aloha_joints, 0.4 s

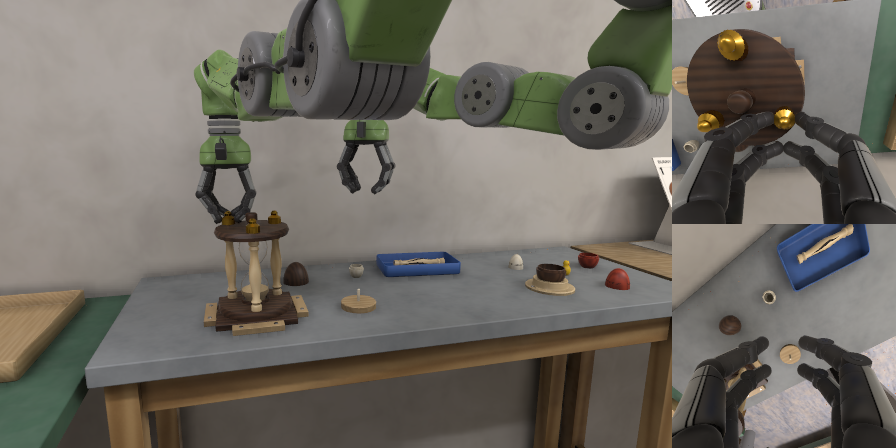R joints -2 15 72 25 120 148 -93, 592 -175 227, 0 1 -100, -82 -58 0, 32, tips 19 -24 146, 18 24 146, -18 24 146, -18 -23 146. L joints -9 40 40 22 46 -129 -65, 664 109 188, 0 0 -100, 49 87 0, 21, tips 19 19 147, 18 -18 147, -18 -8 143, -18 7 143. Torso joints 821. Base. Camera -131 440 334, 79 -58 -20, -60 -80 -1
[-0.150, 0.707, 0.702, 0.390, 0.810, -2.249, -1.130, 0.16, 0.019, 0.019, 0.147, 0.018, -0.018, 0.147, -0.018, -0.008, 0.143, -0.018, 0.007, 0.143, -0.042, 0.266, 1.264, 0.443, 2.094, 2.590, -1.627, 0.26, 0.019, -0.024, 0.146, 0.018, 0.024, 0.146, -0.018, 0.024, 0.146, -0.018, -0.023, 0.146, 0.821, 0.000, 0.000, 0.000]

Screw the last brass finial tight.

[-0.140, 0.717, 0.751, 0.308, 0.787, -2.214, -0.799, 0.22, 0.019, 0.022, 0.147, 0.018, -0.021, 0.147, -0.018, -0.011, 0.143, -0.018, 0.011, 0.143, -0.042, 0.265, 1.266, 0.443, 2.093, 2.590, -1.627, 0.26, 0.019, -0.025, 0.146, 0.018, 0.024, 0.146, -0.018, 0.023, 0.146, -0.018, -0.023, 0.146, 0.821, 0.000, 0.000, 0.000]
